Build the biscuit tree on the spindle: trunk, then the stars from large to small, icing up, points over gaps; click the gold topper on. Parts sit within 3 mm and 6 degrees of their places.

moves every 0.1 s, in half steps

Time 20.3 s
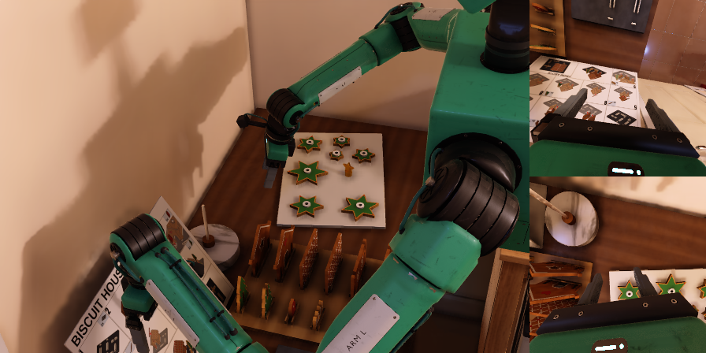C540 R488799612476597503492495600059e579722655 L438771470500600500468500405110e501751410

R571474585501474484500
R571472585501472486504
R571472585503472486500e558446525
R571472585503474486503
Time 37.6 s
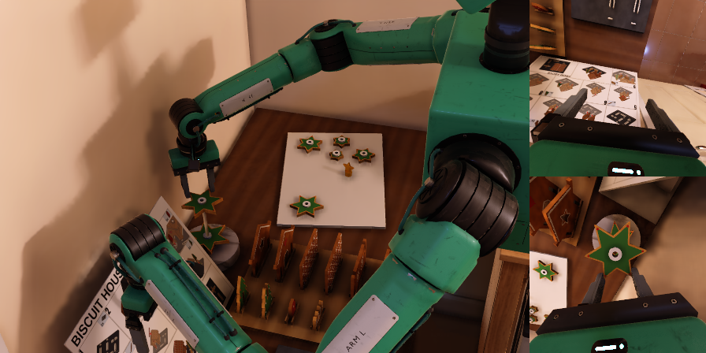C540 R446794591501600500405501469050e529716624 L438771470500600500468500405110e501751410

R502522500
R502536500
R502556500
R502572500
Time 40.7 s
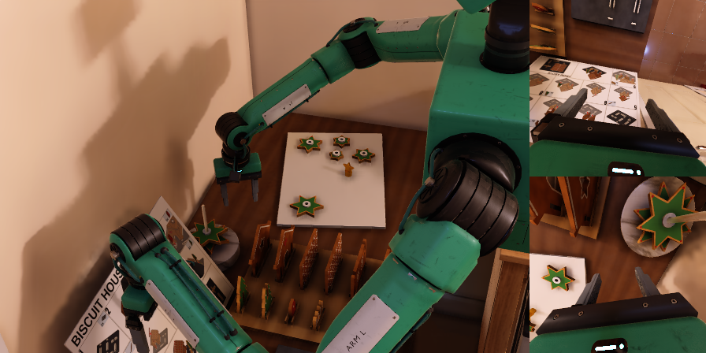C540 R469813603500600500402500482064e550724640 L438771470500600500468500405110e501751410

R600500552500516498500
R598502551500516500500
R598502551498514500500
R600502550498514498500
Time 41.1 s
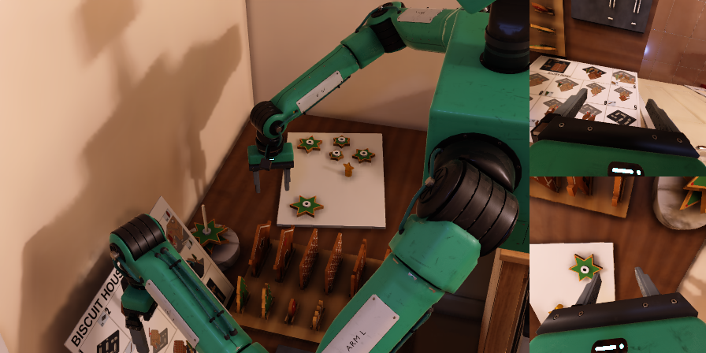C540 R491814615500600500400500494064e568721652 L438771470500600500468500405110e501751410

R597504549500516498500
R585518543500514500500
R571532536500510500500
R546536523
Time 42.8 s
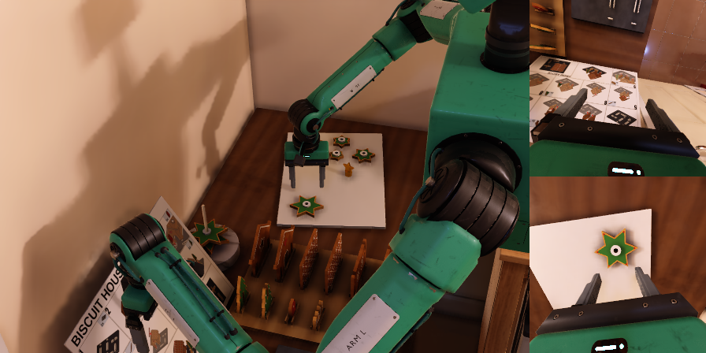C540 R512822626500600500400500504064e585719657 L438771470500600500468500405110e501751410

R502522498
R500538498
R500544500500502500494
R500536498
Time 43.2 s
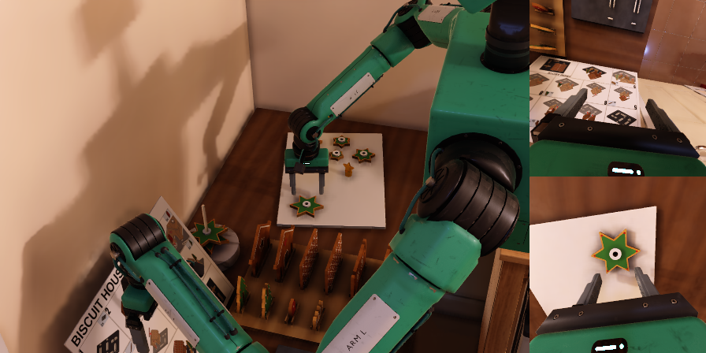C540 R512829626501600500400501504058e583723655 L438771470500600500468500405110e501751410

R502522498500500502494
R502510498
hold
R500500498
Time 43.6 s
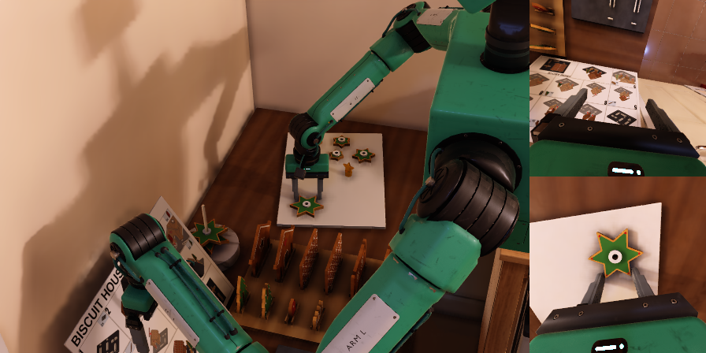C540 R512832626500600500400500504052e583725655 L438770470500600500468500405110e501751410

R500500498500500500494
hold
R500498500500500500494
hold
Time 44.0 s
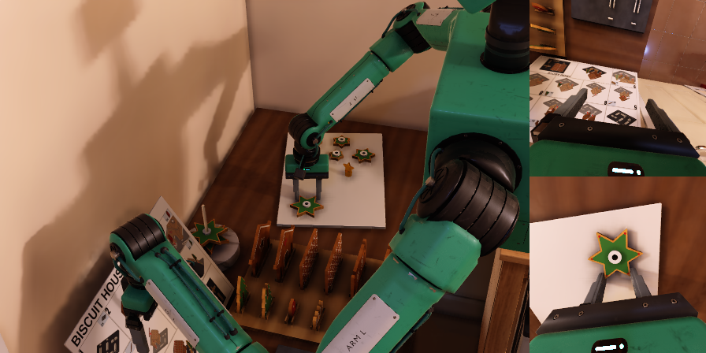C540 R512832626500600500400500504045e582725655 L438771470500600500468500405110e501751410

R502498500500500500494
R502498498e492498498
Re492498498
hold
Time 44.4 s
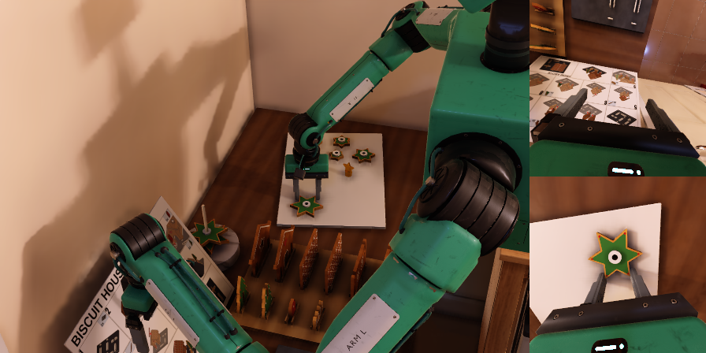C540 R511832626500600500400500504044e582724655 L438770470500600500468500405110e501751410

hold
R502488500
R500472498
R489450492502502500500
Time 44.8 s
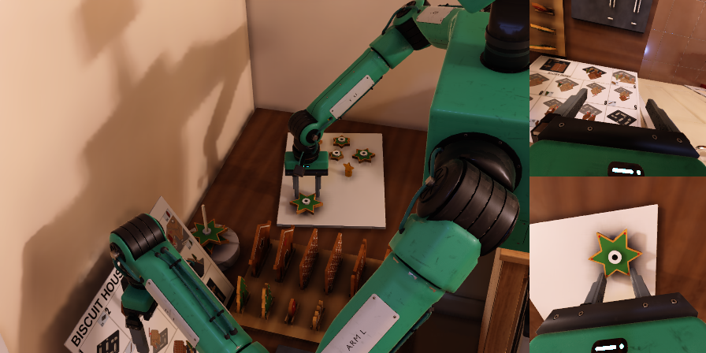C540 R511830626500600500400500504044e582723655 L438771470500600500468500405110e501751410

R477434483
R455430471500506500500
R437436459498508500500
R426438451500510500500
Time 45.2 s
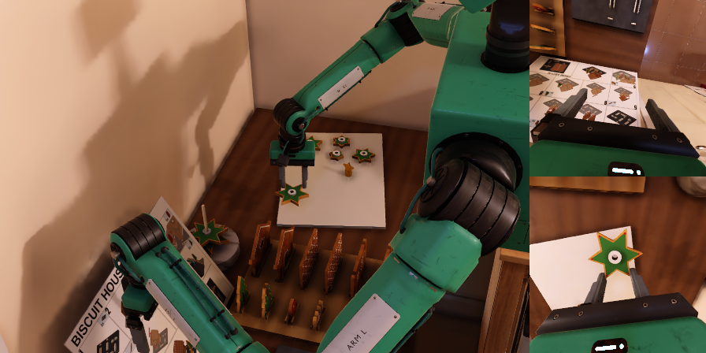C540 R501815619500600500400500509044e578720655 L438771470500600500468500405110e501751410

R425440453500510500500
R426440451500510500500
R428440452500508500500
R425440453502508500500e426488470
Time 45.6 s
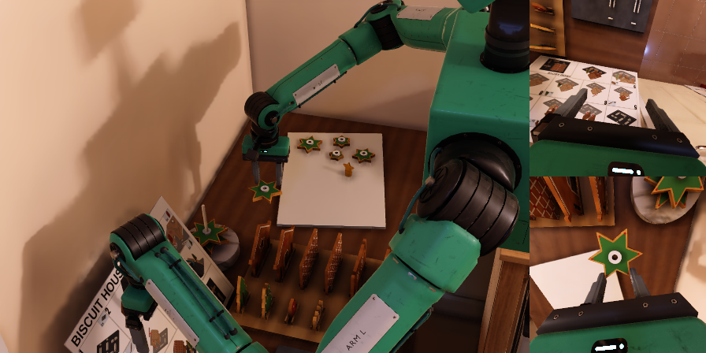C540 R485803610500600500401500516044e565720651 L438771470500600500468500405110e501751410

R425442453500510500500
R424444453500510500500
R424450451500508500500
R420462448502506502500
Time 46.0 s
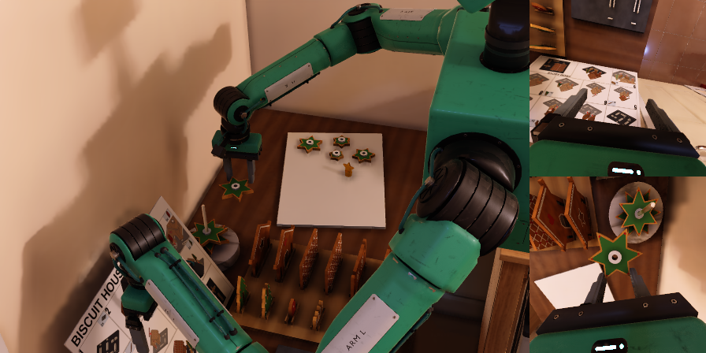C540 R468793600501600500403501522044e550717643 L438771470500600500468500405110e501751410

R417474445
R420486448
R431496456500500500500
R455506471
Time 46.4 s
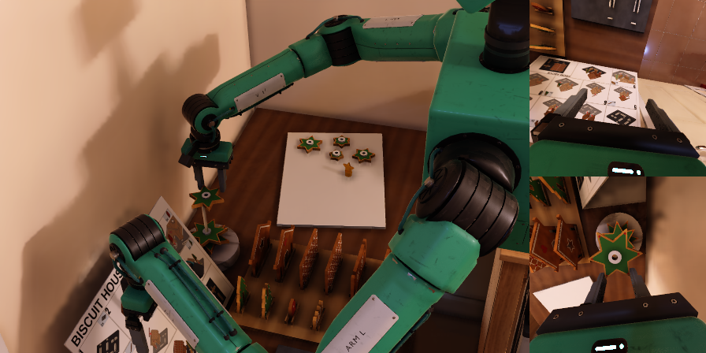C540 R452791589501600500403501523044e535717630 L438771470500600500468500405110e501751410

R478512486
R494510497
R502504500
hold
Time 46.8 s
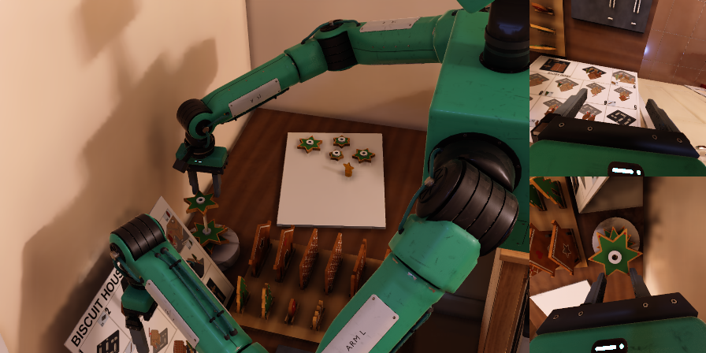C540 R450793588500600500403500523044e532718627 L438771470500600500468500405110e501751410

hold
R504500503
R505502507
R507506507
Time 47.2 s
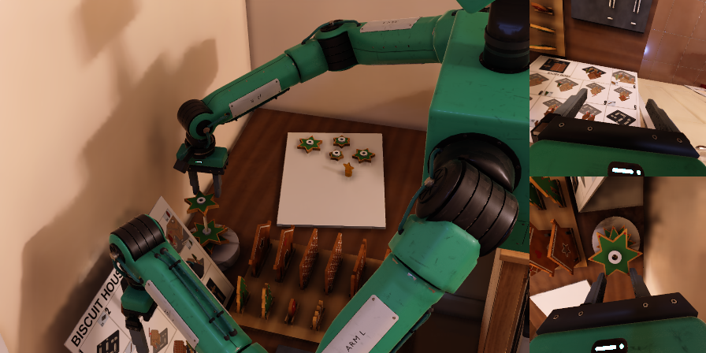C540 R450793589500600500403500523044e533718627 L438771470500600500468500405110e501751410

R505512505
R504520503
R502530500
R502550498
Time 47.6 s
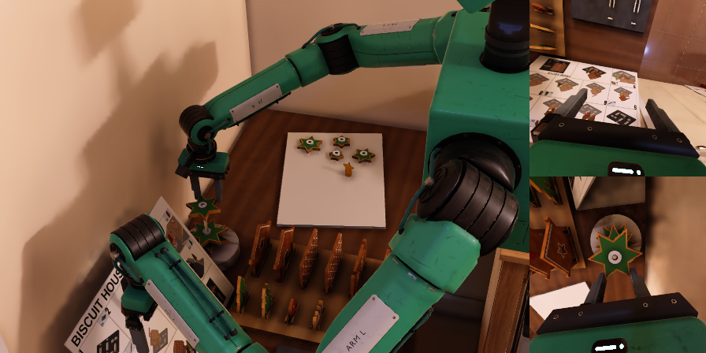C540 R451798590500600500403500523044e533720626 L438771470500600500468500405110e501751410

R502566498
R502570500
R502564500
R502546498500500502500
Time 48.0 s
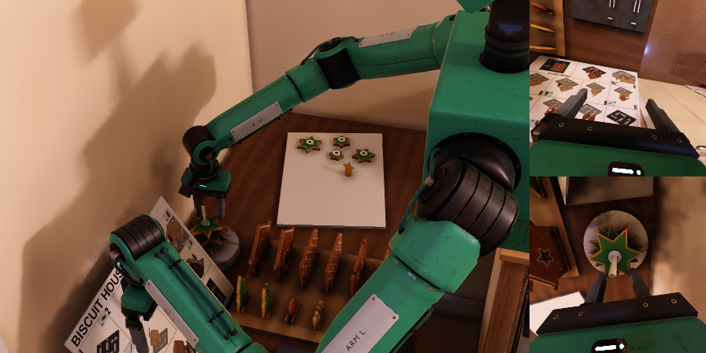C540 R451813590500600500403500523044e533727621 L438771470500600500468500405110e501751410

R502528498500500502514
R502510500
hold
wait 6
R504496501
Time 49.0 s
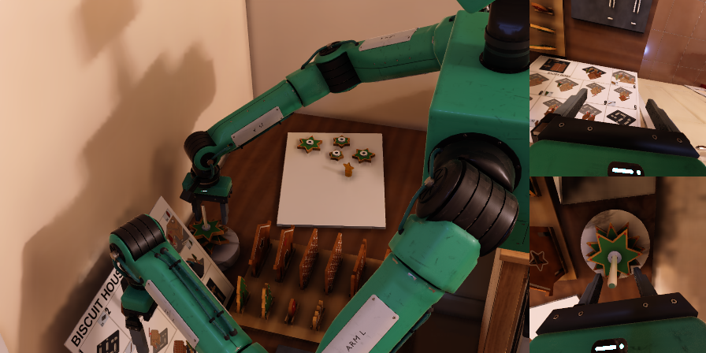C540 R451816590500600500403500523058e533728620 L438771470500600500468500405110e501751410

hold
hold
hold
R504494511
R510488524
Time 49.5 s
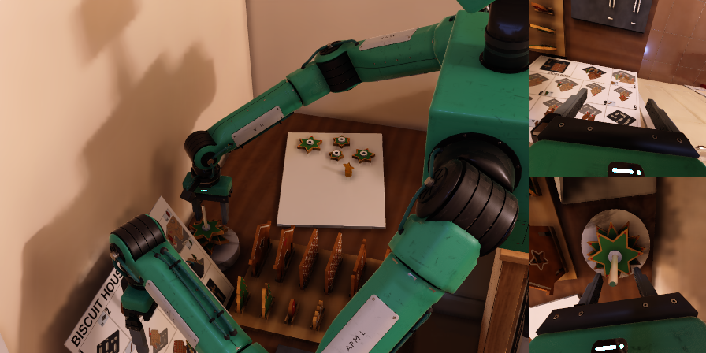C540 R451815590500600500403500523058e533728620 L438771470500600500468500405110e501751410

R523482549
R538484568500500500503
R551492583
R561502587498500500504
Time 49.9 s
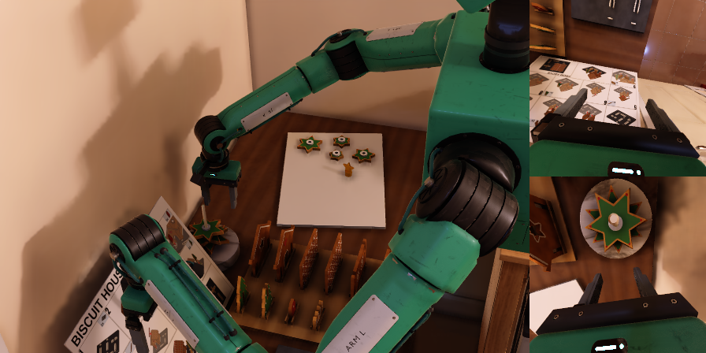C540 R458813603500600500403500523058e541726631 L438771470500600500468500405110e501751410

R564506590
R565506588500500500506
R565508586
R565508586
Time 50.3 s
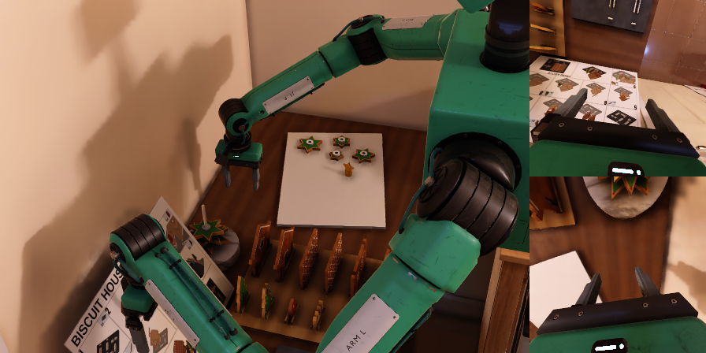C540 R471814621499600500403499523064e554724643 L438771470500600500468500405110e501751410

R565506588
R565506588500500498503
R567506588
R565506588500500500500
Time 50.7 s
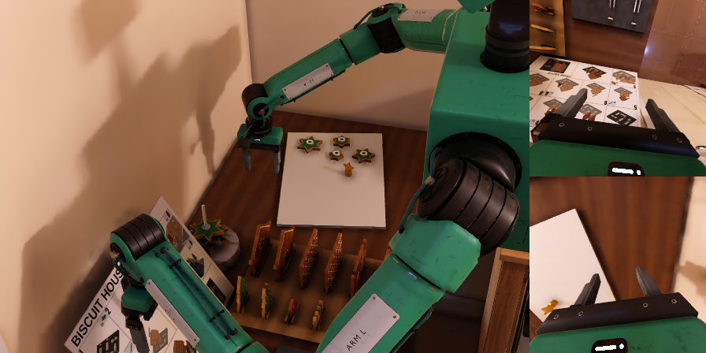C540 R482816638500600500403500523067e567721651 L438771470500600500468500405110e501751410

R565506588
R565506586500500500503
R565506586
R565506586
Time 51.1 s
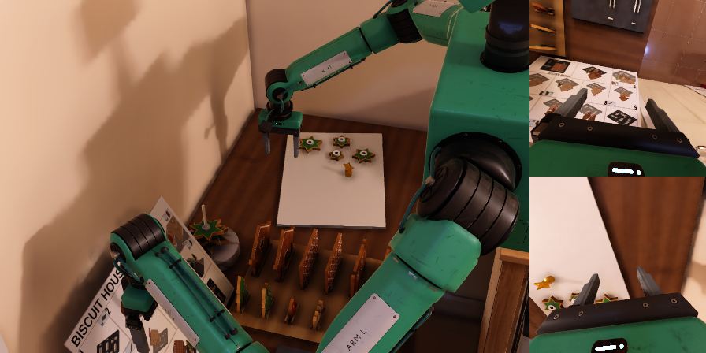C540 R497818658500600500403500523070e579719656 L438770470500600500468500405110e501751410

R565506588
R561506585500498500500
R560508581
R552508569500500500503
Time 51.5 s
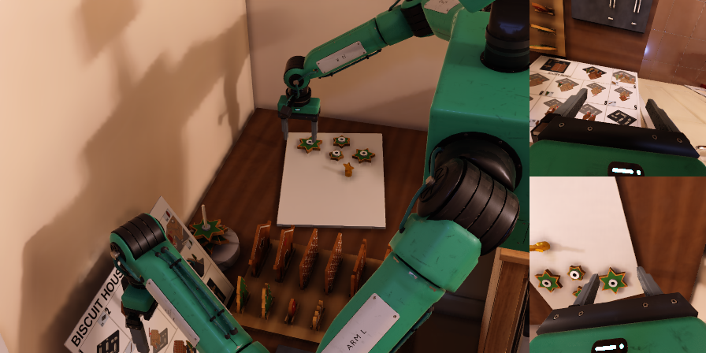C540 R510819676500600500402500522070e588717659 L438770470500600500468500405110e501751410

R537510550
R523510527
R510506510
R504500503
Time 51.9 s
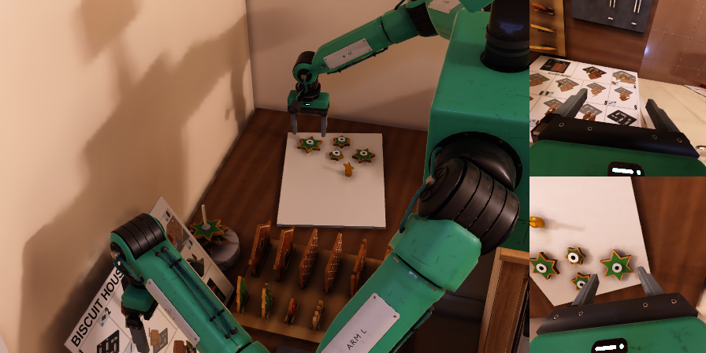C540 R516822684500600500403500522073e590717659 L438770470500600500468500405110e501751410

hold
hold
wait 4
R501496494
hold
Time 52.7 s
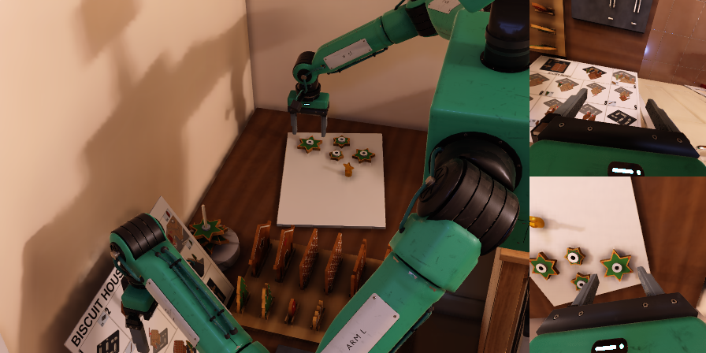C540 R515822684500600500403500522073e590717659 L438771470500600500468500405110e501751410

R501498496
R500498498
hold
R500498498
R502506498
R502518498
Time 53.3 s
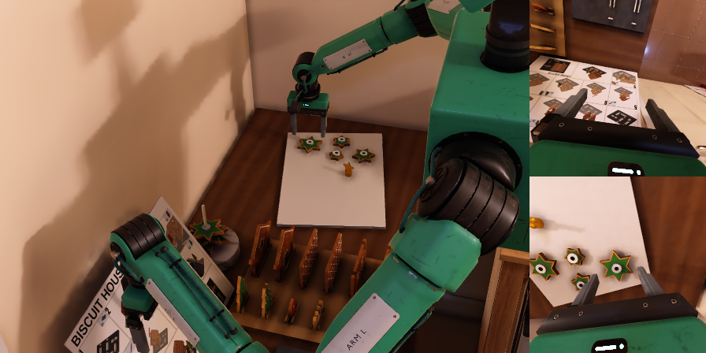C540 R515822684500600500403500522073e590717659 L438771470500600500468500405110e501751410

R503534496
R503542494500500500494
R503534496
R502518498502500500494
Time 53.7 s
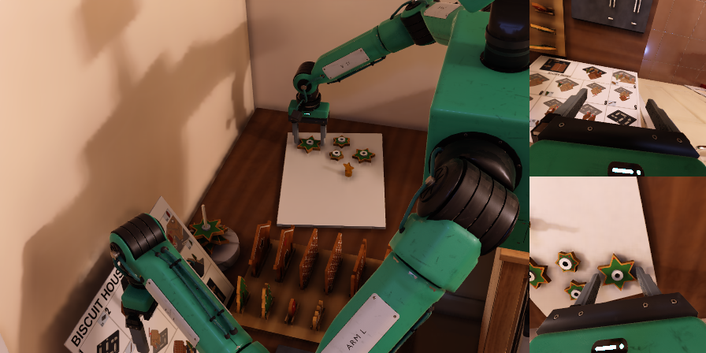C540 R516830684500600499403500522067e587722657 L438771470500600500468500405110e501751410

R502508498
hold
hold
R500498498500500502494
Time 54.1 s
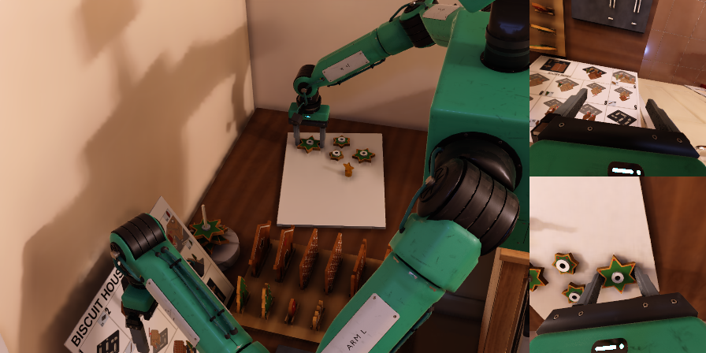C540 R516832684500600500403500522062e586723656 L438770470500600500468500405110e501751410

hold
R500498498500500500494
hold
hold
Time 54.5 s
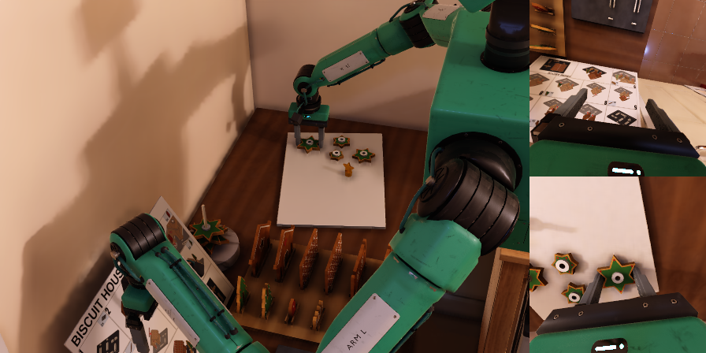C540 R516832684500600500403500522056e586723656 L438771470500600500468500405110e501751410

R502498498500500500504
hold
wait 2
R502486498
R501472496500498500500
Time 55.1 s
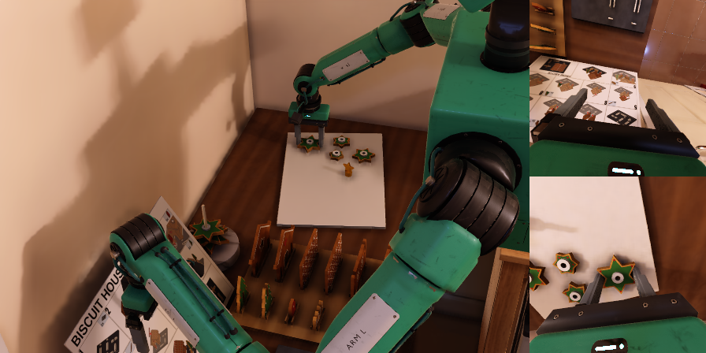C540 R516831684500600500403500522055e587722657 L438771470500600500468500405110e501751410

R491452484500494500500
R479442463500490500500
R463446440500484500500
R452458422500480500500e475486501
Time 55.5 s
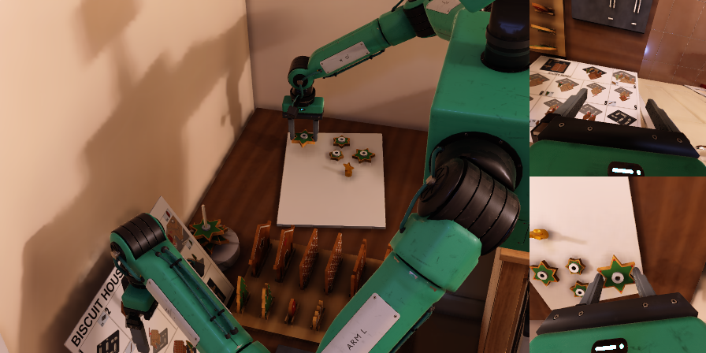C540 R510820675500600500401500513055e588717659 L438770470500600500468500405110e501751410

R444466412500476500500
R444468412500476500500
R446468412500476500500
R446468412500476500500
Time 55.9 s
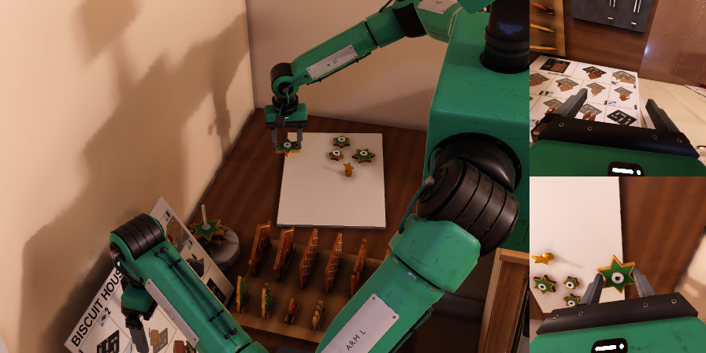C540 R499815659500600500400500498055e582716658 L438771470500600500468500405110e501751410

R448468413500476500500
R446468412500476500500
R446468412500476500500
R446468412500474500500
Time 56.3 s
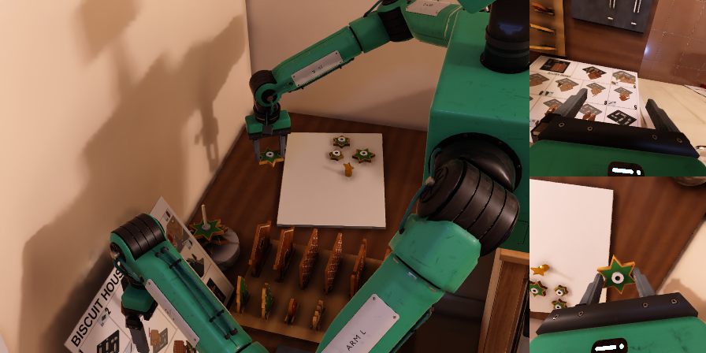C540 R486808639500600500402500478055e572717655 L438771470500600500468500405110e501751410

R446470412500474500500
R446468412500476500500
R446468412500476500500
R445468414500476502500
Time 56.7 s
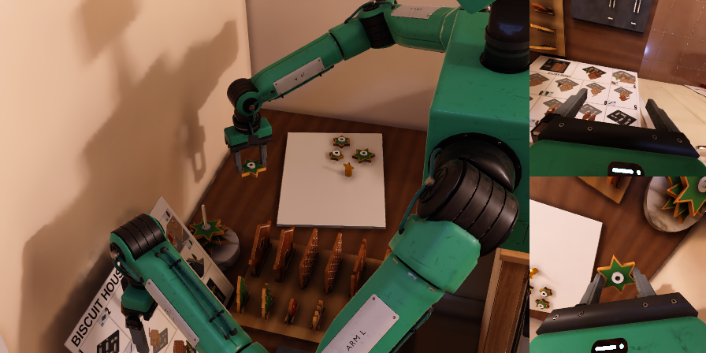C540 R474802621500600500408500461055e559718649 L438771470500600500468500405110e501751410

R447470415500476502500
R447470415500476500500
R446468412500476500500
R446468412500476500500
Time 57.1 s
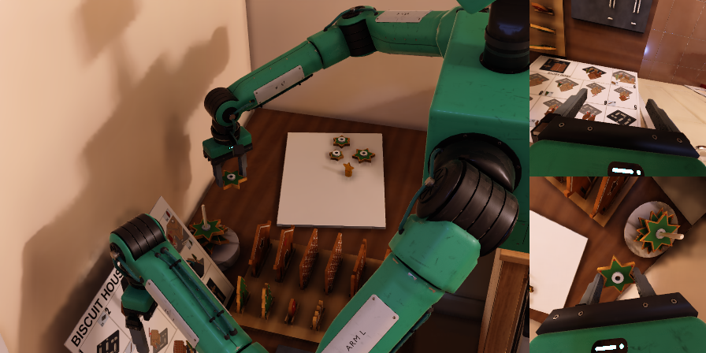C540 R462796602500600500416500446055e546717640 L438771470500600500468500405110e501751410

R445468414500476500500
R447472415500476500500
R450476419500482502500
R457486429500488502500
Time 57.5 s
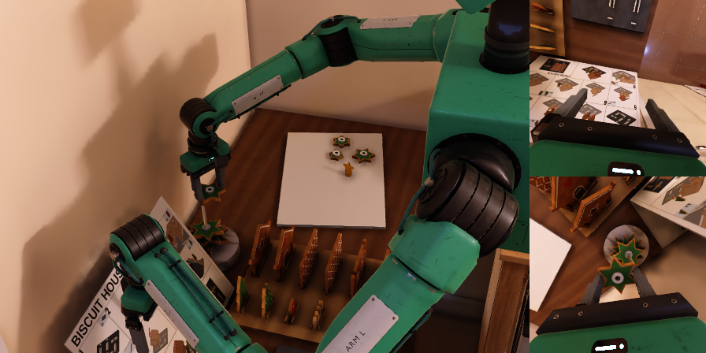C540 R451791585500600500425500434055e533716628 L438771470500600500468500405110e501751410

R471500452
R486510475
R499510494
R502502500
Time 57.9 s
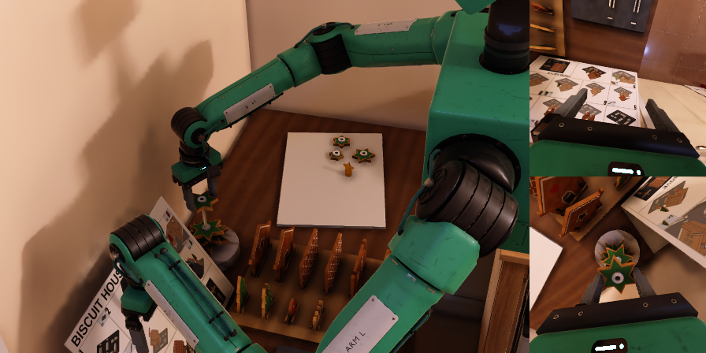C540 R448793580500600500426500433055e528717622 L438771470500600500468500405110e501751410

hold
hold
R502498500
R502498500500498500500
R502500500
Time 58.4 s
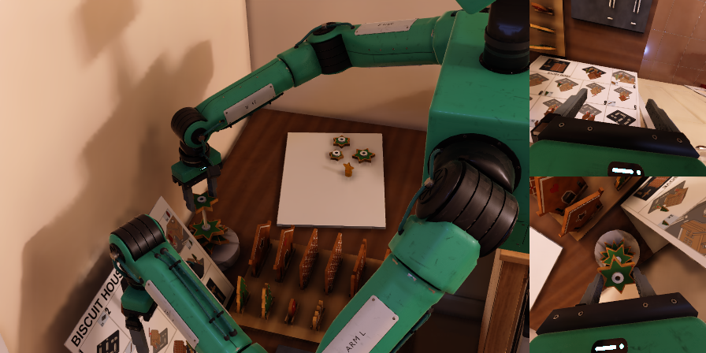C540 R448793580500600500426500432055e528717622 L438771470500600500468500405110e501751410

R502506500
R502512500
R502516500
R502528500
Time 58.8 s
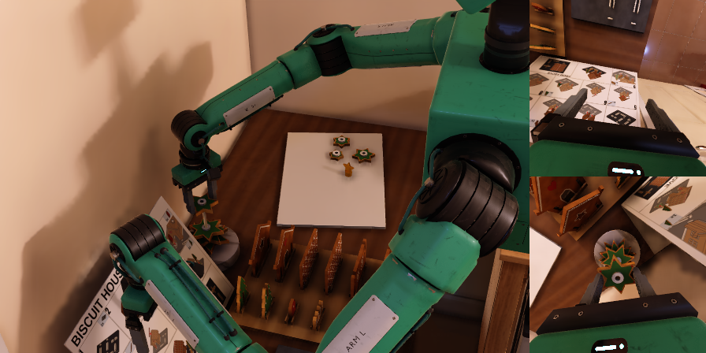C540 R448795580500600500427500432055e528718621 L438771470500600500468500405110e501751410

R502550500
R502562500
R500564500
R500552498
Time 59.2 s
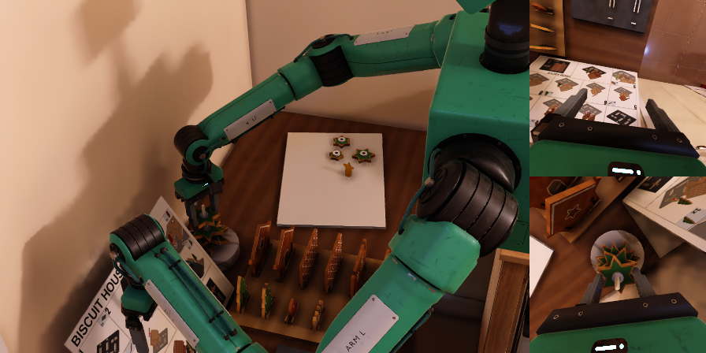C540 R448807580501600500427500432055e528724617 L438771470500600500468500405110e501751410

R500534498
R500518498500500502514
hold
hold
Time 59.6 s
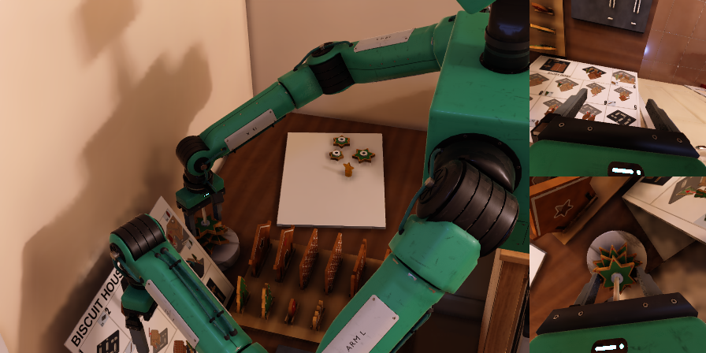C540 R448812580500600500427500432069e528726615 L438771470500600500468500405110e501751410

R504496501
hold
hold
hold
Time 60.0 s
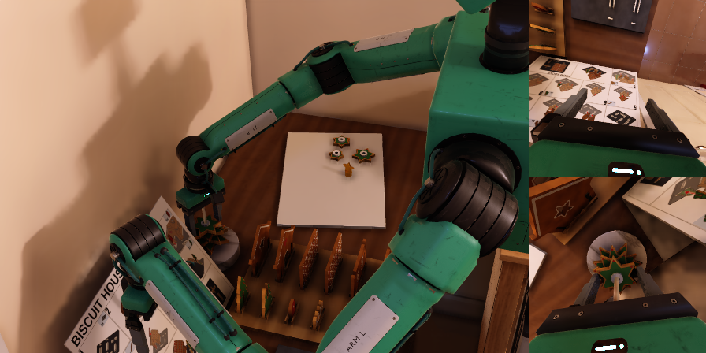C540 R448812580500600500427500432069e528726615 L438771470500600500468500405110e501751410

hold
hold
R504498503
R503498505
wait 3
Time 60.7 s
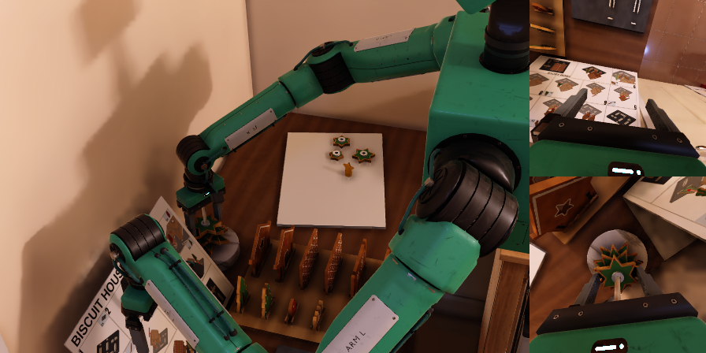C540 R448812581500600500427500432069e528726616 L438771470500600500468500405110e501751410

R504486501
R501472504
R483462523
R475462544
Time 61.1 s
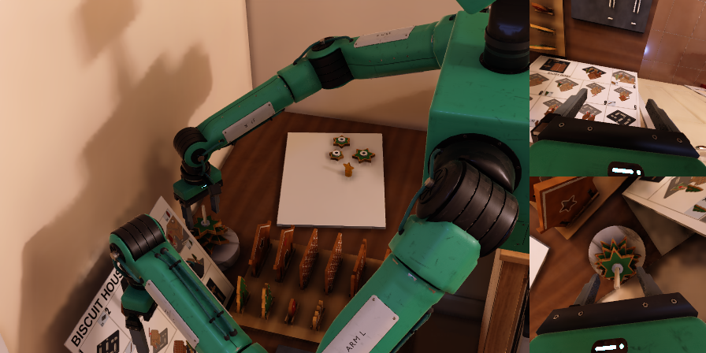C540 R445807584500600500426500432069e528724617 L438771470500600500468500405110e501751410

R504474564500502500500
R547492574
R579508574500504500500
R591510568
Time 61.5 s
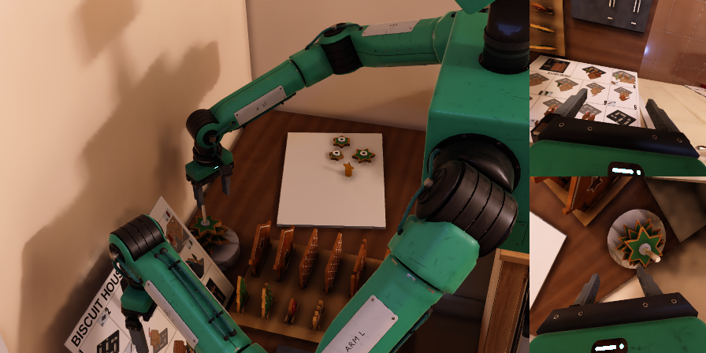C540 R455806598500600500425500434069e536721628 L438771470500600500468500405110e501751410

R592512564500504500500
R590512564
R590512562498504498500
R590510562498504498500
